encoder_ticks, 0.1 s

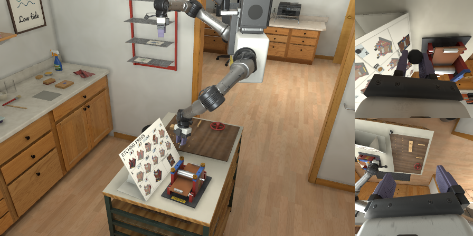R joints 122 21 -99 79 -62 98 -123, 544 -87 699, 0 0 -100, 0 -100 0, 94. L joints 75 59 -124 110 51 -56 -57, 393 359 167, 10 13 -99, -80 60 0, 28. Torso joints 747. Base. Camera 345 1841 1195, 4 -86 -50, -100 -5 1
3433,2291,919,2948,1348,3166,654,94,2903,2721,641,3303,2626,1413,1403,28,747,0,0,2048

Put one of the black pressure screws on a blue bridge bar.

3433,2291,918,2949,1348,3165,654,94,2922,2783,679,3225,2853,1466,1138,0,748,0,0,2048
